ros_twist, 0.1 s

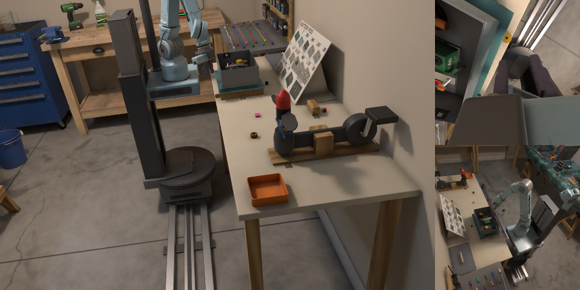R 254 -296 956, 16 -20 -97, -77 -63 1, 33. Base. Camera 226 -1924 1539, 1 85 -52, 99 -7 -11

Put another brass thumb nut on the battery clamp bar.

twist: {linear: {x: -0.007, y: -0.006, z: -0.056}, angular: {x: -0.04, y: -0.07, z: 0.82}}
gripper: {position: 0.033}
cmd_vel: {linear: {x: 0.000, y: 0.000}, angular: {z: 0.00}}
